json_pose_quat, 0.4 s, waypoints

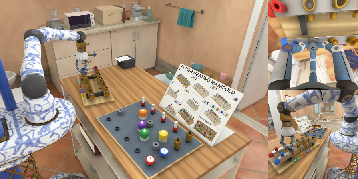R 442 406 108, -1 2 -100, -74 -68 0, 27, tips 0 -23 146, 17 11 146, -18 10 147. Base. Camera -25 -960 801, 47 71 -52, 84 -55 1
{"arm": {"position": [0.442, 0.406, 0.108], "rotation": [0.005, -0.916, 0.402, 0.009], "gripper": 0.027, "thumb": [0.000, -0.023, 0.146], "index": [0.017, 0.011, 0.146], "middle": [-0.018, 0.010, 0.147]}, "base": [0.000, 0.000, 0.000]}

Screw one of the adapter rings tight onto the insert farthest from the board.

{"arm": {"position": [0.443, 0.406, 0.105], "rotation": [0.005, -0.915, 0.402, 0.008], "gripper": 0.034, "thumb": [0.000, -0.027, 0.146], "index": [0.020, 0.013, 0.146], "middle": [-0.022, 0.012, 0.147]}}
